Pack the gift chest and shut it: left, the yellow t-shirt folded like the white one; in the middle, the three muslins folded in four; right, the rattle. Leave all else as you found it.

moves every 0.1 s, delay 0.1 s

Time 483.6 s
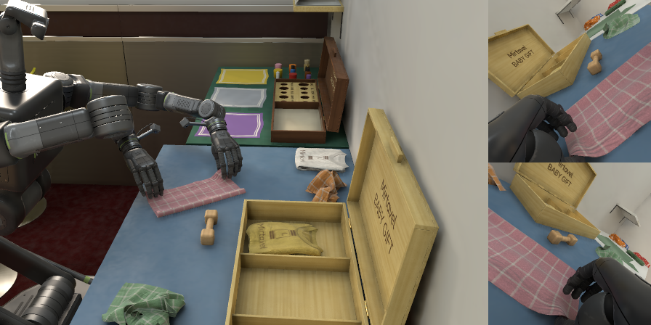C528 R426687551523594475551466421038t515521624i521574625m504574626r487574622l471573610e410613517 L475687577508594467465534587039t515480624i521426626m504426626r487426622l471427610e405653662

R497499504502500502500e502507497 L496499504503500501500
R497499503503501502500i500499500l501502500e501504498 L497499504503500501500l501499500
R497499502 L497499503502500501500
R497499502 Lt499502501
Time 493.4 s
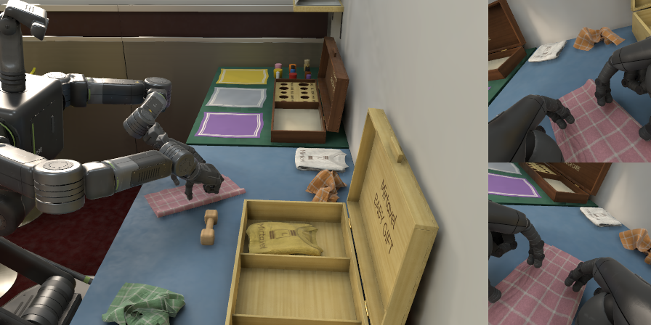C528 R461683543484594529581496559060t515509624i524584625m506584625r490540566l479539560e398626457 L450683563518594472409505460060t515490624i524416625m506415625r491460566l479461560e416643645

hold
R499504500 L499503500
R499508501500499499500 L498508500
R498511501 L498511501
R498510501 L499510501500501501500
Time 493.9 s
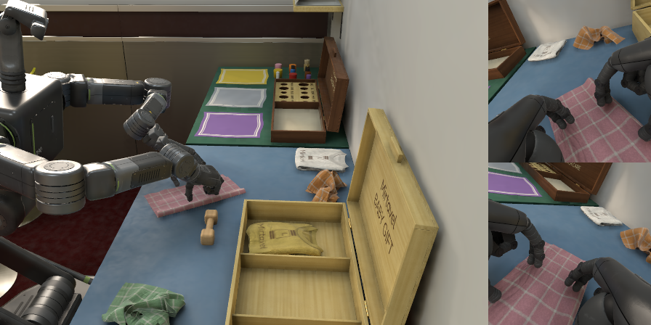C528 R461685543484594529580495559060t515509624i524584625m506584625r490540566l479539560e398627457 L450685563518594472409505460060t515490624i524416625m506415625r491460566l479461560e416644645

L499506500
R499501500 L499501500500500500500
L499499500
hold
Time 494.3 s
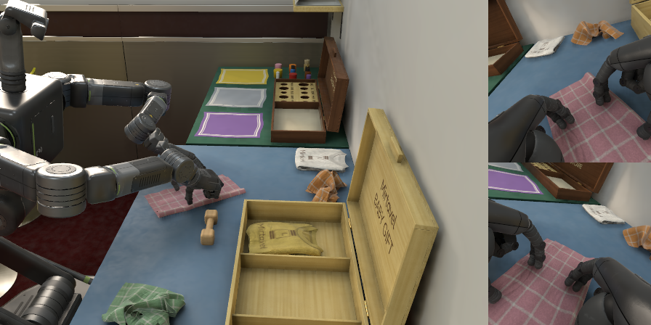C528 R461688543484594529580495560060t515509624i524584625m506584625r490540566l479539560e398629457 L449688563517595472408505460060t515490624i524416625m506415625r491460566l479461560e416646645

R499500501
R499501501 L499500500
R499502500 L499502500
R499503500 L499503500
R499503500t499500500 L500502500
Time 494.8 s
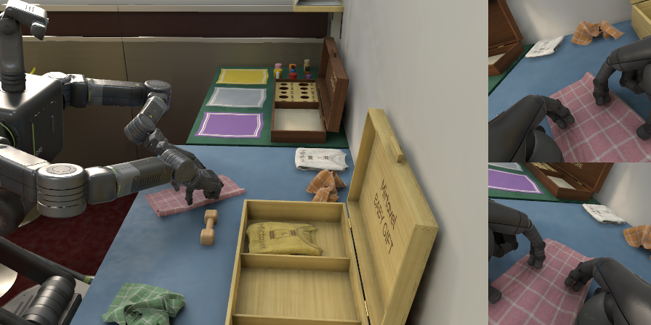C528 R461688543484594529580495560060t516509624i524584625m506584625r490540566l479539560e398629457 L449689563517594472408505460060t515490624i524416625m506415625r491460566l479461560e415646645

R499503500t498500500 L500503501
Lt500501500
hold
R499503500t497500500 L499502500
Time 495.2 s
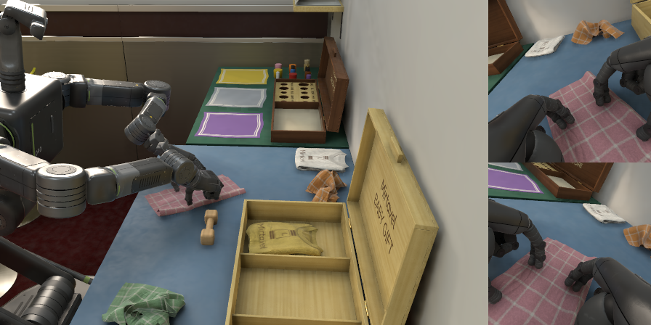C528 R461689543484594529580495560060t516509624i524584625m506584625r490540566l479539560e398629458 L450689563517594472408504460061t516491624i524416625m506415625r491460566l479461560e415647645

Rm500501501
R499503499 Lt499500500
Rt496500500
hold
Lt498500500
Rt496500500 Lt498501501
Rt495500500
Rt497502500i500498500m500498500 Lt499497500i500503500m500502500
Rt498505500i500495500m500495500 Lt499496500i500505500m500505500
Rt499505500i500495500m500495500 Li500505500
Ri500495500m500495500 L499502500501500499500t499495500i500505500m500505500
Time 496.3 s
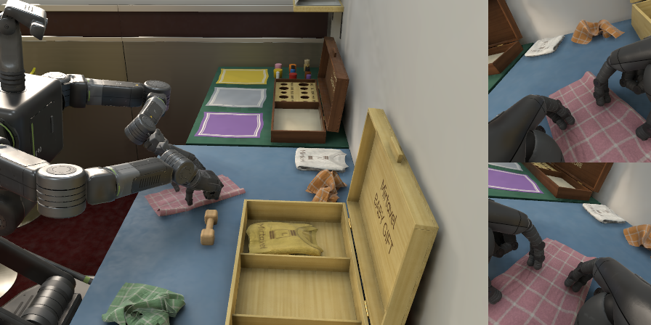C528 R461689543484594529580495560057t516510625i524582625m507583625r490540566l479539560e398629458 L449689563517594471408504460057t516490625i524418625m506418625r491460566l479461560e415647645

R499503500500500499500t499504500i500495500m499495500 Li500505500m500505500
Rt499504500i500495500m499495500 Li500505500m500505500
R499503499500500499500t498505500i500495500m500495500 L500502501501500498500t499495500i500505500m500505500
R499503499501500499500i500495500m500495500 Li500504500m500505500
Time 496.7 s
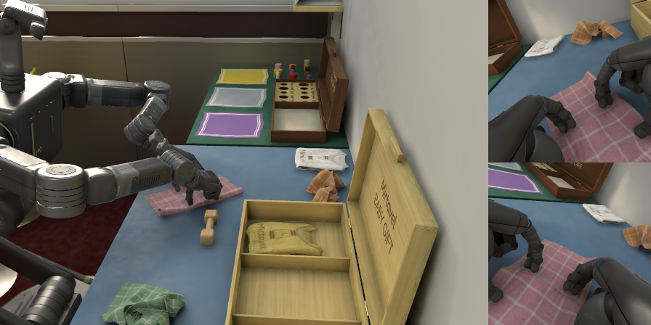C528 R461689543485595529580494560049t517512625i524575625m506577625r490540566l479539560e398629457 L449689563517594472408505460047t516487625i524426625m506424625r491460566l479461560e415647645

R499503499501500498500t498505500i500495500m500495500 L499502502502500498500t499495500i500504500m500505500
R499503500501500498500t498505500i500495500m500495500 L499503502502499498500t498495500i500504500m500505500
R499503500501500498500t498506500i500495500m500495500 L499502501502499498500t498495500i500504500m500505500
R499503500502500498500i500495500m500495500 L499503501501500498500t498495500i500504500m500505500
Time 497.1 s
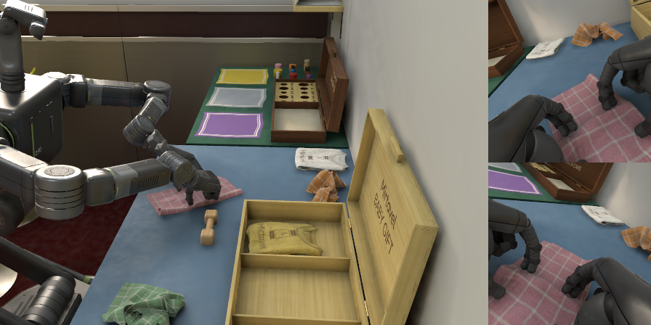C528 R461688543487595530580493559042t517513625i524569625m506571625r490540566l479539560e397630457 L449689563519594473409507460038t517483625i524430625m506430625r491460566l479461560e415647645

R500503500502500498500t498506500i500495500m500495500 L500503501501500497500t498495500i500504500m500505500
R500503500502500497500t497507500i500495500m500495500 L499503502502500497500t498495500i500504500m500505500
R499503500502500497500i500495500m500495500 L499503501502500497500t498495500i500504500m500505500
R499503500502500497500t497508499i500495500m500494500 L499502501502500497500t497495500i500504500m500505500
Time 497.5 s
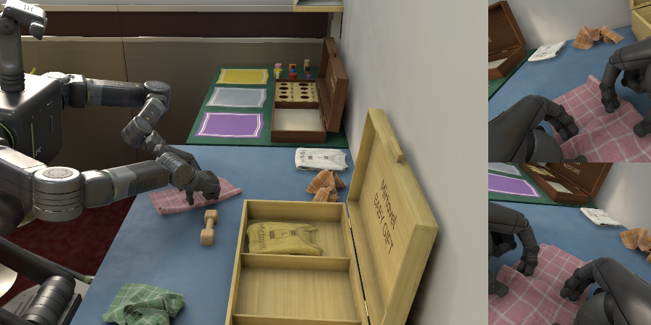C528 R461688543489594532580489559033t518515625i524562626m507564626r490540566l479539560e396630455 L449688563523594474409511460026t518477625i524436625m506437625r491460566l479461560e416647644

R499503501502500497500t497509499i500495500m500494500 L500502502502500497500t497495500i500504500m500505500
Ri500494500m500494500 L500503502t497495500i500505500m500505500
Rt497506500i500494500m500494500 Lt497495500i500505500m500505500
Rt498506500i500494500m500494500 L499502501t497495500i500505500m500505500
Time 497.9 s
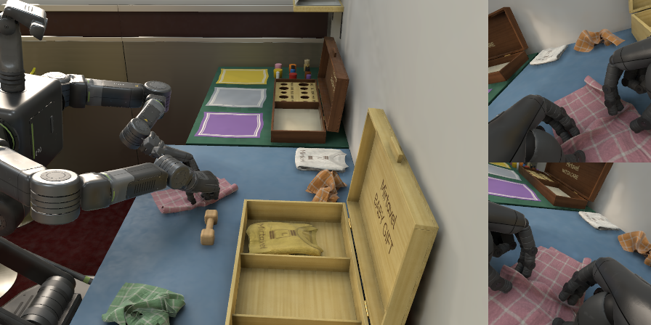C528 R461688543491594534580486559020t517522624i524557626m507558626r490540566l479539560e396631455 L449688563525594475409514460015t518471624i524441625m506443625r491460566l479461560e416647644

R499503500t498506500i500494499m500494499 Lt498495500i500505500m500505500
Rt498507500i500494498m500493499 Lt498495500i500505500m500506500
Rt498507500m500493500 L499503501t498494500i500506500m500506500
Rt498507500m499495500 Lt499493499i500506499m500506499
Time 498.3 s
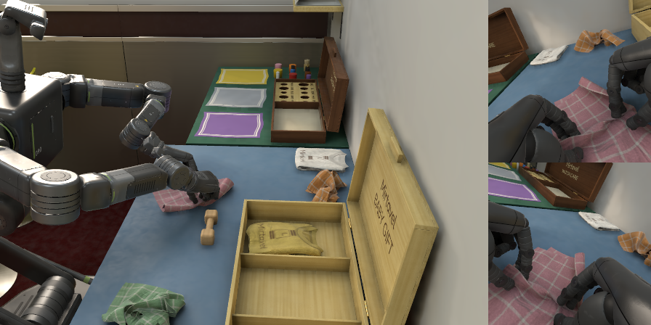C528 R461688543492594534580486559007t517528625i524549625m507551626r490540566l479539560e396631454 L449688563526593475409514460005t516467625i524446626m507447626r491460566l479461560e416647644

Rt498508499m499499499 L499504501501500500500t499492498i499504499m499504498
Rt498510499 L499504501t501479493i497510496m498511494r499499498l500500498
R499503499500500500500t499510497i499500500m499494497 Lt502468486i495515493m498516491r500500497
R499503499t500521493i497495498m499488495r500500497l500500498 Lt504465483i495517492m498518489r500500497l500500497
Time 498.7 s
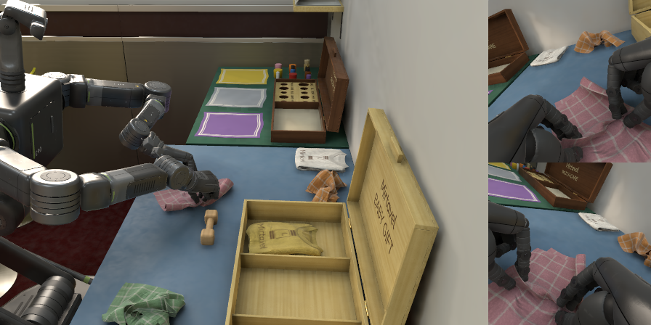C528 R461688543492594534579485559002t517533626i524548624m506551626r490540566l479539560e396631454 L450688563526593476409515461000t515464625i524450626m505449626r490460564l479461558e416647643

Rt502531486i496489495m498483491 Lr500500497
Rt503534484i496486494m497482490r500500497l500500497 Lr500500497l501499498
Rt503534484m496483490r500500497 Lr500500497l501499498
R499502499i496486493r500500497l501501498 L498503502r500500497l500499498
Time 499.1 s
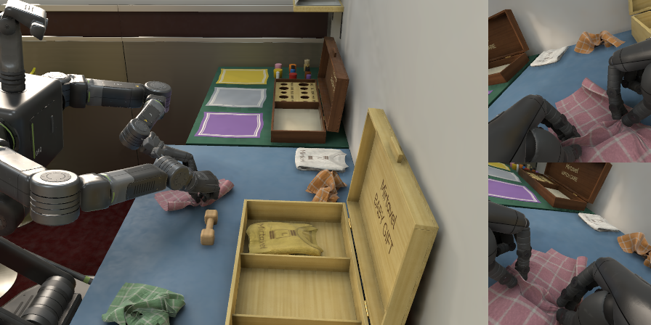C528 R461688543492593535579485559000t516535625i522548625m506547625r490540563l479540557e395631454 L450688563526593476409515461000t516463624i522449626m507449626r490460561l479460556e416647643

R499501499t504534484i498485493r500500497l501501498 L498502502l500500498
R499499499r500500497l500501498 L498500502r500499498l500500498
R499496499l500500498 L498497502l500499498
R499492500t502534484r500501497l500500498 L498494502r499499498
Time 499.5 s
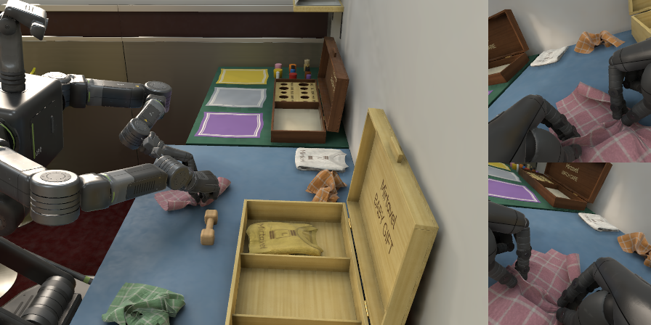C528 R461688543492594534579485559000t518535625i523548625m506545625r490540559l479541554e395631454 L449688563526593476409515461000t516463624i522449626m507450626r491460558l479460553e416647643

R499489500l500501498 L499490501r499499499l500499499
R499488500l500501498 L499488501l500499499
R499488499r499501499 L499488500m497518490r500498499
R499488500 L499489501
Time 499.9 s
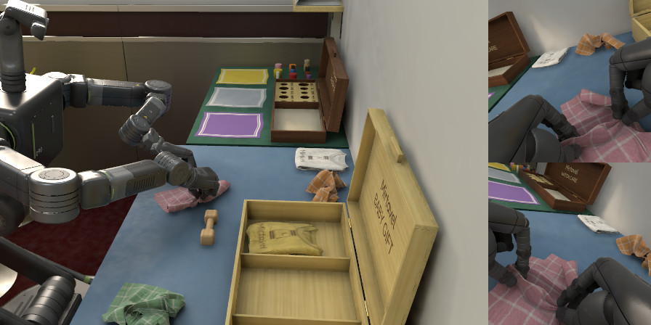C528 R461685543492594534580485559000t518536625i524548625m506544624r490541557l478541552e395629454 L449685563526594476409515461000t516463624i522449626m507450626r490459557l478458552e416645643

R499488500r500502499 L499488501
R499489500 L499489501
R500490500 L499490500
R500492500 L499493500
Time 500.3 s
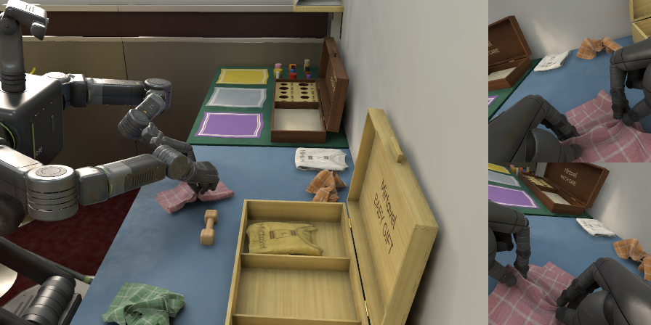C528 R461680543492594534580485559000t518536625i524548625m506544624r490543556l478542551e395627453 L449680563526594476409515460000t516463625i522449626m506450626r490457556l478458551e417643643

R499494500 L499495501
L499496501e501495501
hold
hold
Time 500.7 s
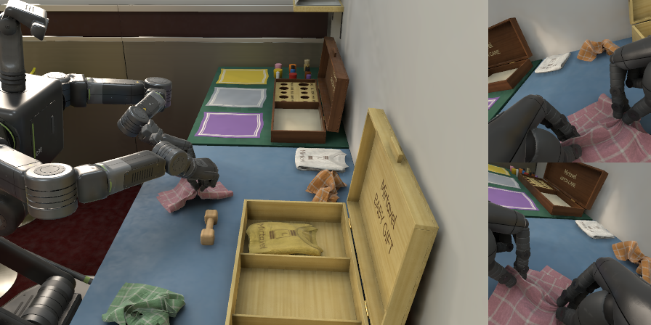C528 R461678543492594534580485559000t518536625i524548625m506544624r490543556l478542551e395627453 L449678563526594476409515461000t516463625i522449626m506450626r490457556l478458551e417642643

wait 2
R499498501 L499498501
R499496501 L499497501
R499494500 L499494501
R499492500 L499492500
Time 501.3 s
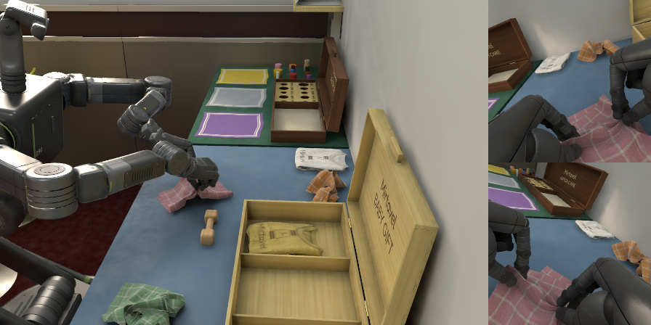C528 R461677543492594534580485559000t518536625i524548625m506544624r490543556l478542551e395626453 L449677563526594476409515461000t516463625i522449626m506450626r490457556l478458551e417641643

R500490500 L499490500
R500488500 L499489501
R499488500 L499488501
R499489500 L499488501
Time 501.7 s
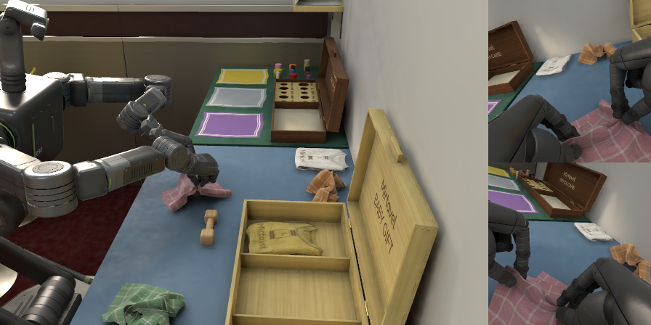C528 R461674543492594534580485559000t518536625i524548625m506544624r490543556l478542551e394625453 L449674563526594476409515461000t516463625i522449626m506450626r490457556l478458551e417640643

R499489500 L498488500
R499488500e500493501 L499489500
R499489500e500493501 L499490501
R499491501 L499491501
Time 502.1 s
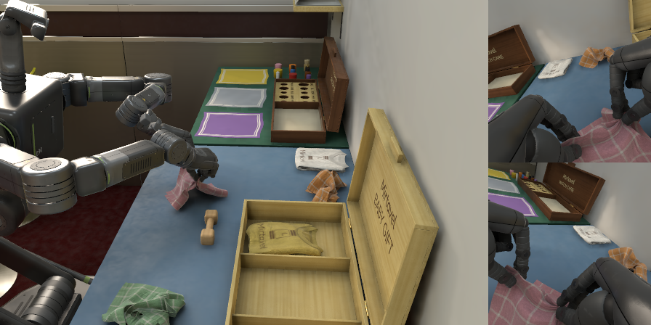C528 R461669543492594534580485559000t518536625i524548625m506544624r490543556l478542551e394622453 L449669563526594476409515461000t516463625i522449626m506450626r490457556l478458551e418637643

R499494501 L499493501
R500495500 L499495500
L499497500
R499498500
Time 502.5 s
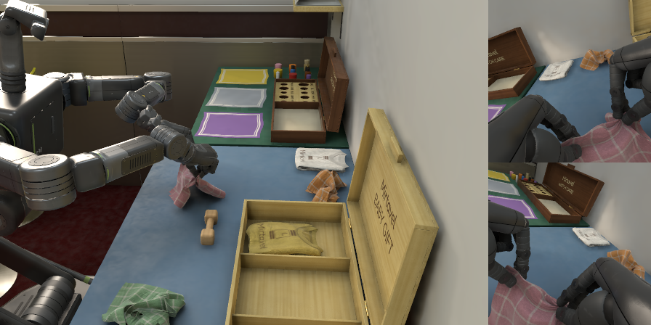C528 R461667543492594534580485559000t518536625i524548625m506544624r490543556l478542551e394621453 L449667563526594476409515461000t516463625i522449626m506450626r490457556l478458551e418636642

hold
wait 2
R499496500 L499496501
R499493500 L499493501
R499489500 L499489501
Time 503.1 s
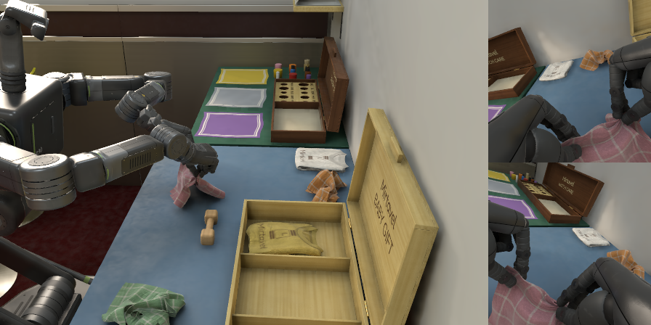C528 R461666543492594534580485559000t518536625i524548625m506544624r490543556l478542551e394621453 L449666563526594476409515461000t516463625i522449626m506450626r490457556l478458551e418636642

R499487501 L499487500e501491499
R499484501500500499500 L499483500500500499500e501487499
R499482500501500499500 L499482500e500482500
R498482500501500499500 L499482500500500498500e500479500
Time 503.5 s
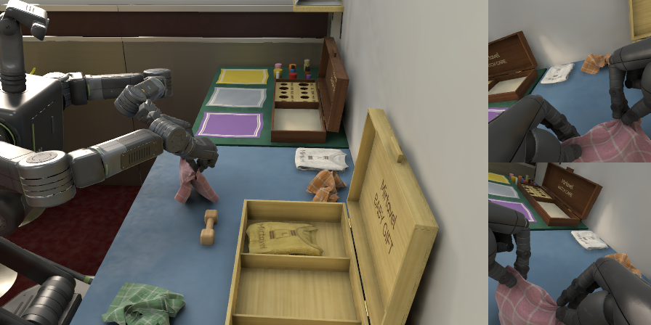C528 R461661543493594534579484559000t518536625i524548625m506544624r490543556l478542551e393618453 L449661563526594476409515461000t516463625i522449626m506450626r490457556l478458551e418631642

R498483500501501498500 L499483500e500483500
R498485499501502498500 L499484500501502498500e499487500
R498484497502503497500 L501484498501504497500
R496486494502506497500 L502486496501506496500
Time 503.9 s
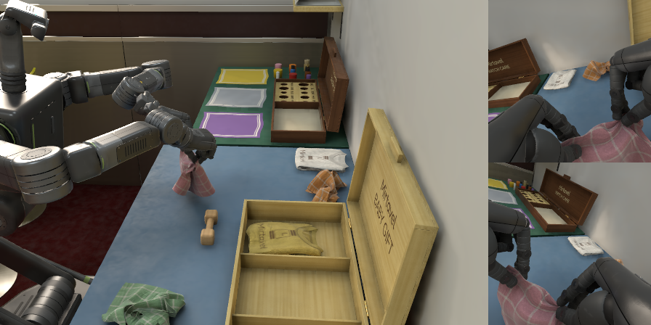C528 R461655543495593536580482557000t518536625i524548625m506544624r490543556l478542551e392616452 L450655563528593476409518461000t516463625i522449626m506450626r490457556l478458551e418625642

R495488492502508496500 L502487495502508496500
R495487491503509496500 L503487494502509495500
R495488490503510496500 L503488494501510495500
R495489489502510496500 L503490493501510495500
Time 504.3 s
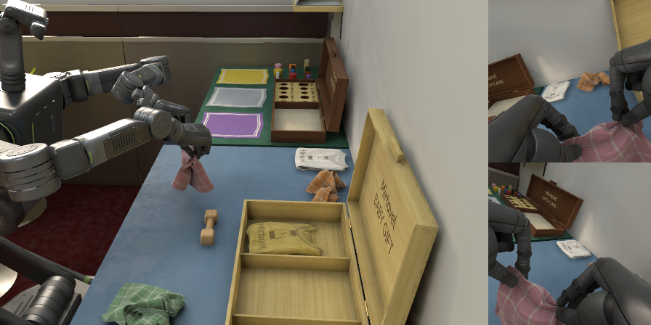C528 R460649540504592539584476548000t518536625i524548625m506544624r490543556l478542551e388613448 L451649561531592476407524472000t516463625i522449626m506450626r490457556l478458551e417623643

R496491489501510496500 L503490493501510495500
R496492489501509496500 L503491492500509496500
R496492488501508496500e489495492 L503492491499508496500e500505502
R497492487501508496500 L503493490499508496500e500505500
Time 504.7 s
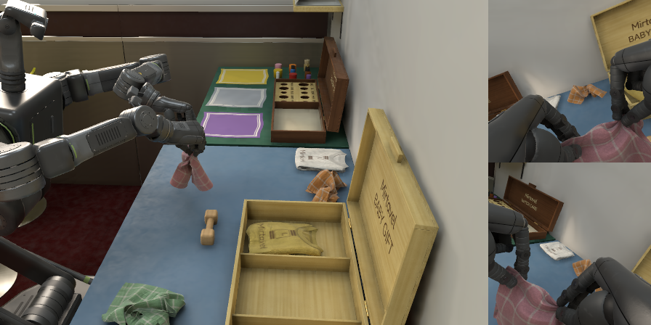C528 R459646535515590540589470535000t518536625i524548625m506543624r490543556l478542551e382610444 L453646557533590473406530486000t516463625i522449626m506450626r490457556l478458551e417622645

R497492486501508497500 L503493488500509497500e501504499
R496493486501508497500 L504492487500509497500e501501498
R496494484500509497500 L504493486500508496500
R496493484500509496500 L503493485499508496500
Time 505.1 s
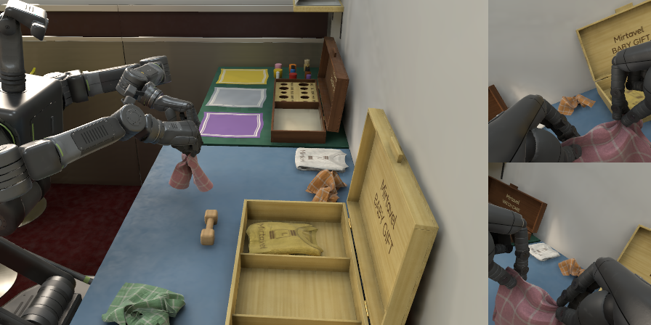C528 R458643528525588539591464522000t518536625i524548625m506543624r490543556l478542551e376610439 L455643551534588468406535499000t516463625i522449626m506450626r490457556l478458551e417623644

R496494483501508496500 L503494484499508496500
R496495482501508497500 L504495483500508496500
R496495482500508497500 L504496481500508497500
R497496483500508497500 L503497483500508497500
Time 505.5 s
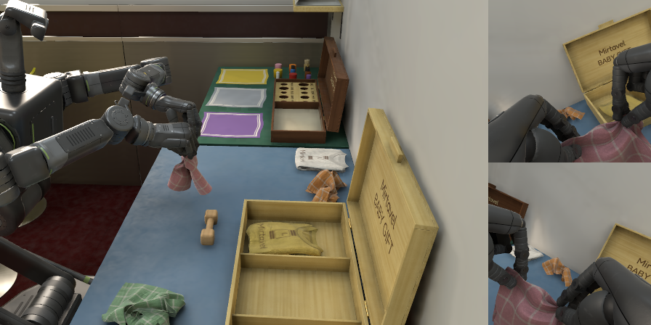C528 R457640520534586537591459510000t518536625i524548625m506543624r490543556l478542551e371612435 L457641543535586464409540509000t516463625i522449626m506450626r490457556l478458551e418624641

R497498486500506498500 L503497486499506497500
R498498490500504498500 L502498490499505498500
R498498493499503499500 L501498493500503499500e501499496
Le500497499
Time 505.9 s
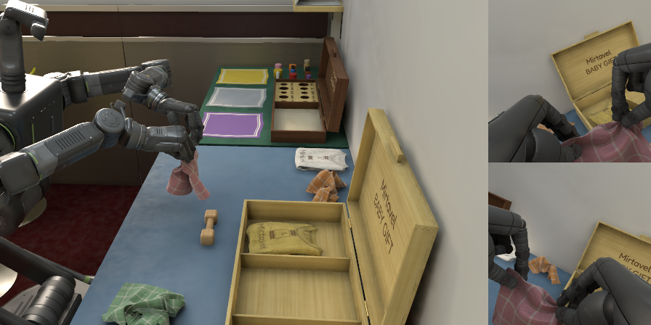C528 R457640514540585534590456503000t518536625i524548625m506543624r490543556l478542551e368614433 L459640537534585460411543517000t516463625i522449626m506450626r490457556l478458551e419625639

L499499500
R499499501
hold
hold
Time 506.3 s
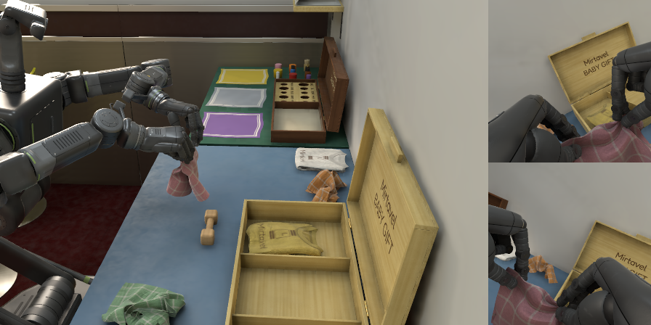C528 R457640514540586533590457503000t518536625i524548625m506543624r490543556l478542551e368614433 L459640537534585460412543517000t516463625i522449626m506450626r490457556l478458551e419624638

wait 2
L499498502
hold
L499498502
hold
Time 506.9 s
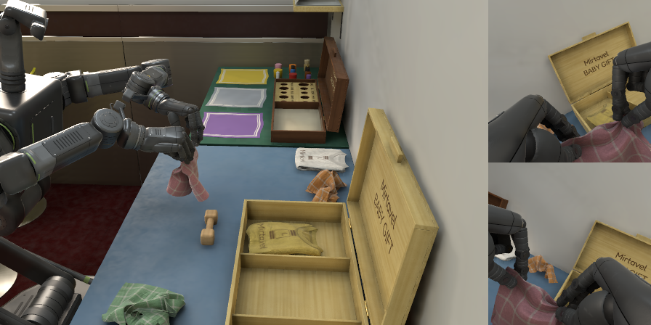C528 R457640514540585533590457503000t518536625i524548625m506543624r490543556l478542551e368614433 L459640537534585460412543517000t516463625i522449626m506450626r490457556l478458551e419624638

hold
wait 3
B501497500
B505490500
R499499500 B510479500
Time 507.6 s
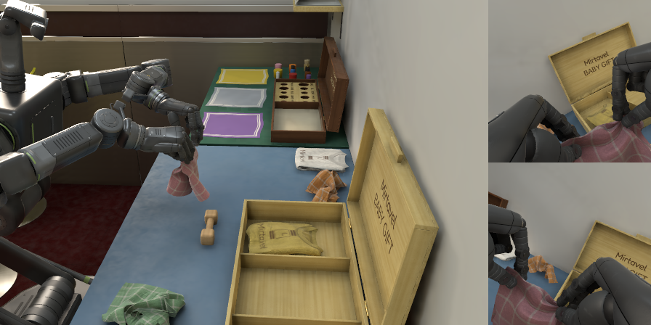C528 R457640513540586533590457503000t518536625i524548625m506543624r490543556l478542551e369614432 L459640536534585460412543517000t516463625i522449626m506450626r490457556l478458551e420624637

B515467500
R501501495501500500500 B519457500
R500500495 B523450499
B525446499
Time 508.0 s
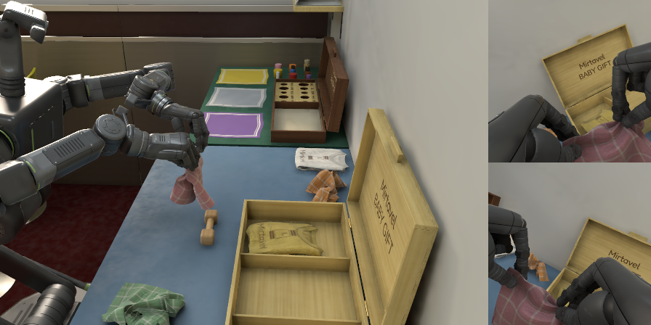C528 R463640497540585533590457502000t518536625i524548625m506543624r490543556l478542551e375614414 L465640520534585460412543517000t516463625i522449626m506450626r490457556l478458551e426624619

B527443500
B527443500
B526443499
B524447499
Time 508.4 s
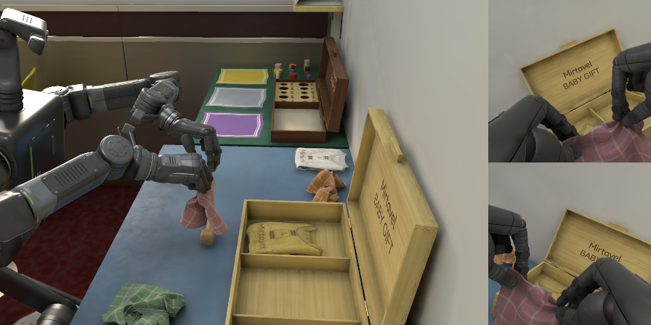C528 R471640475540585533590457502000t518536625i524548625m506543624r490543556l478542551e382614394 L473640498534585460412543518000t516463625i522449626m506450626r490457556l478458551e433624600

B521454500
B518462500
B513472500
B508484500
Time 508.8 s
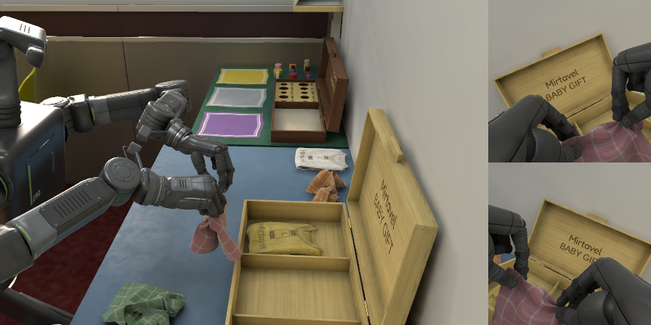C528 R479640451540585533590457502000t518536625i524548625m506543624r490543556l478542551e391613370 L481640474534585461412543518000t516463625i522449626m506450626r490457556l478458551e442624576

B503494500
hold
hold
hold
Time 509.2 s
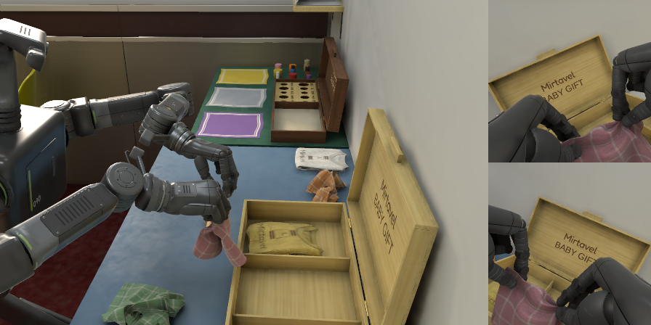C528 R480639449540585533590456502000t518536625i524548625m506543624r490543556l478542551e391613369 L482640472534585460412543517000t516463625i522449626m506450626r490457556l478458551e443624574

hold
hold
L499499501
hold
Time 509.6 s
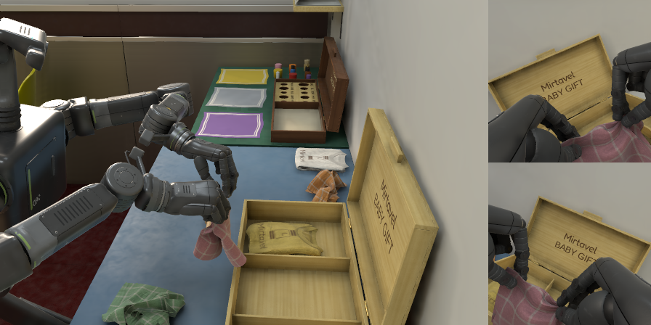C528 R480640448540585533590457502000t518536625i524548625m506543624r490543556l478542551e391614369 L482640471534585460412543518000t516463625i522449626m506450626r490457556l478458551e443624574

hold
hold
hold
hold
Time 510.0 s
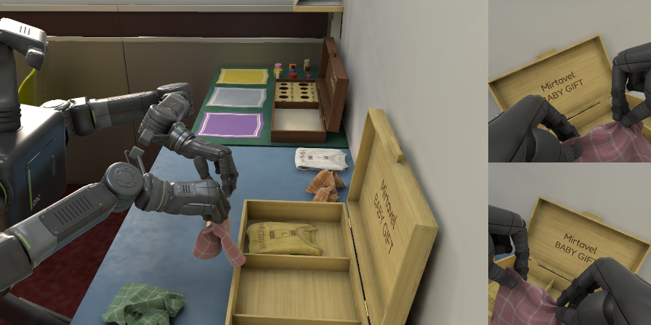C528 R480640449540585533590457502000t518536625i524548625m506543624r490543556l478542551e391614368 L482640472534585460412543518000t516463625i522449626m506450626r490457556l478458551e443624574

hold
R501499499 L501499499
R504499497 L504499497
R509499494500500499500 L509499494500500499500
R512499492500500498500 L512499492499500498500
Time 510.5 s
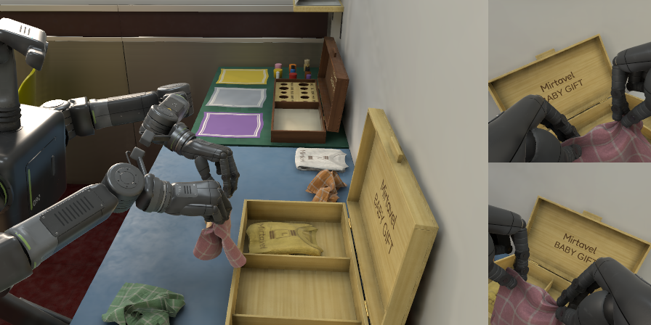C528 R481640447541585533590456502000t518536625i524548625m506543624r490543556l478542551e391614368 L483640471534585460412543518000t516463625i522449626m506450626r490457556l478458551e443624572

R515499489500500498500 L515499489499500498500
R518499488500500498500 L518499488499500498500
R519499488500500497500 L519498487499500497500
R520499488500500497500 L520498488499500497500
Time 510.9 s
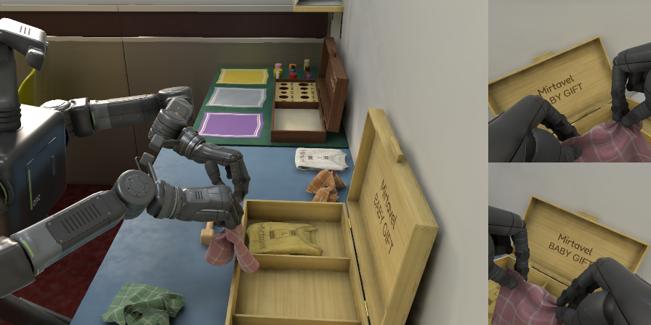C528 R489640442543584533589454502000t518536625i524548625m506543624r490543556l478542551e392615369 L491640465536584460413546517000t516463625i522449626m506450626r490457556l478458551e444626567

R520499488500500497500 L519499489499500497500t504466484e502499487
R520498489500500497500 L520499490499500497500
R520499490500500497500 L520498491499500496500
R520499491500500497500 L520499491
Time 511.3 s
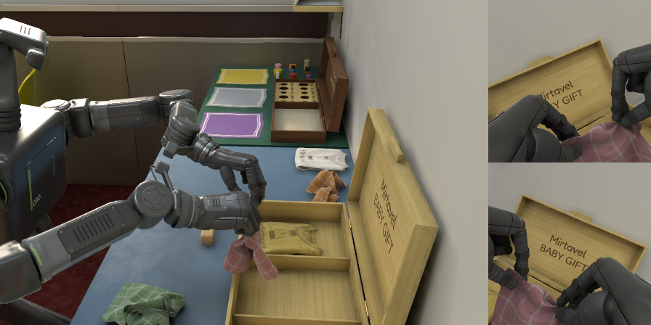C528 R498640437546582534587450502000t518536625i524548625m506543624r490543556l478542551e394616370 L500640460539582459415549517000t516463625i522449626m506450626r490457556l478458551e445626561

R520499492500500496500 L521499492499500497500
R521499492500500496500 L521499492499500496500
R522500492500501496500e511500507 L522501492499500495500
R523501492500501496500 L523501492499500495500
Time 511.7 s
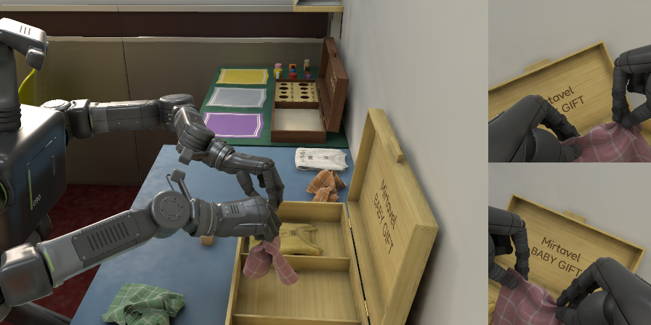C528 R507640433550580534584446502000t518536625i524548625m506543624r490543556l478542551e398617372 L509640456543580458417554517000t516463625i522449626m506450626r490457556l478458551e446628555

R523501492500500495500 L523502493499500495500
R523503493500500495500 L522502493499500495500e500504485
R522504494500500495500 L522503494499500496500e500503485
R521504495500500496500 L521503495499500496500e500505485
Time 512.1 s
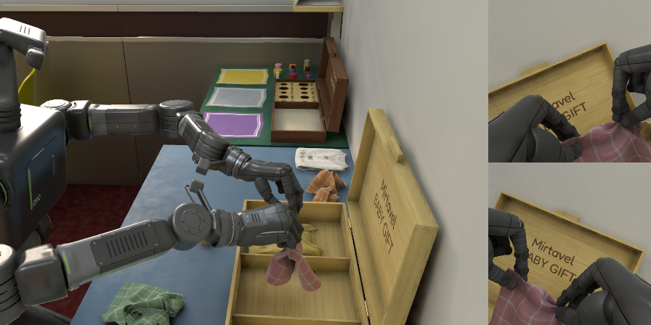C528 R516641430554577534581442502000t518536625i524548625m506543624r490543556l478542551e402618375 L518641453548577458420558516000t516463625i522449626m506450626r490457556l478458551e446629551

R520504496500500496500 L520505497499500496500e499507486
R518505497500500496500 L518506498499500496500e499507487
R515508498500500497500 L515508498499500497500e499508487
R514512498500501497500 L514513499499500498500e499510487
